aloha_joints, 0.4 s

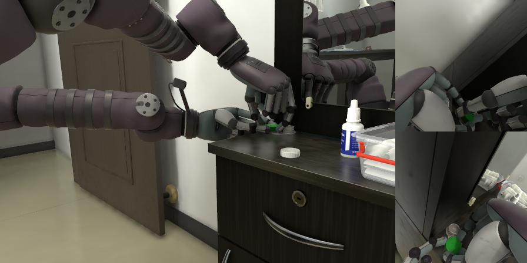R joints 22 46 37 71 -88 78 120, 769 -407 639, 26 2 -97, 7 -100 0, 12, tips 23 22 140, 14 59 140, 7 38 65, -9 36 57, -23 36 52. L joints -18 92 58 36 -47 1 56, 776 -398 634, -1 -99 -12, -100 1 0, 12, tips 15 -23 139, 15 -61 141, 7 -38 65, -9 -37 58, -23 -36 52. Torso joints 111. Camera 92 -680 789, 81 54 -21, 55 -84 -4
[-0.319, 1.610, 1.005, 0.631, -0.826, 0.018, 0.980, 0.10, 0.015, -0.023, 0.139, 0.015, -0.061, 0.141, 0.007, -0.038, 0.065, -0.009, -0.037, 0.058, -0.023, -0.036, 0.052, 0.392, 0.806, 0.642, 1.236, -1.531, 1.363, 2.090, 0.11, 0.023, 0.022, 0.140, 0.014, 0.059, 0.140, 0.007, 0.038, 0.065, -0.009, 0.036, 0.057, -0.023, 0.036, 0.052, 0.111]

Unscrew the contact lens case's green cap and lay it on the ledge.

[-0.317, 1.609, 1.006, 0.632, -0.826, 0.018, 0.980, 0.00, 0.017, -0.039, 0.135, 0.017, -0.042, 0.134, 0.007, -0.038, 0.065, -0.009, -0.037, 0.058, -0.023, -0.036, 0.052, 0.393, 0.807, 0.642, 1.235, -1.531, 1.362, 2.089, 0.16, 0.023, 0.017, 0.140, 0.014, 0.064, 0.140, 0.007, 0.038, 0.065, -0.009, 0.036, 0.057, -0.023, 0.036, 0.052, 0.111]
